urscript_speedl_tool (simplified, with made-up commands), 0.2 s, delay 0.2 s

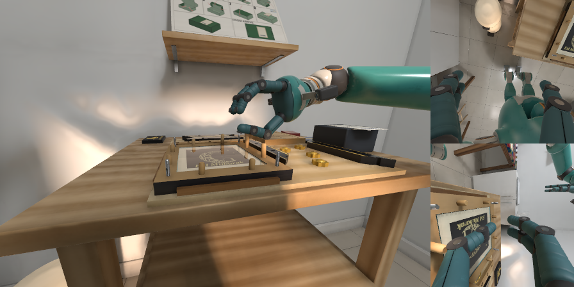R 49 13 265, -88 31 -36, -29 -95 -11, 19, tips 0 -19 145, 12 17 147, -12 16 146. L -278 -145 85, 0 100 0, 93 0 37, 126, tips 0 75 145, 12 -74 147, -12 -74 147. Base. Camera 925, 0 22 97, 100 0 0

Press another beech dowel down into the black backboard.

right: speedl(in_tool([0.001, -0.046, 0.012, 0.00, 0.00, 0.00]), a=5)
right: rq_move(220)
right: set_thumb([0.000, 0.000, 0.000])
right: set_index([0.000, 0.000, 0.000])
right: set_middle([0.000, 0.000, 0.000])
left: speedl(in_tool([0.000, 0.000, 0.000, 0.00, 0.00, 0.00]), a=5)
left: rq_move(0)
left: set_thumb([0.000, 0.000, 0.000])
left: set_index([0.000, 0.000, 0.000])
left: set_middle([0.000, 0.000, 0.000])
set_base([0.000, 0.000, 0.00])
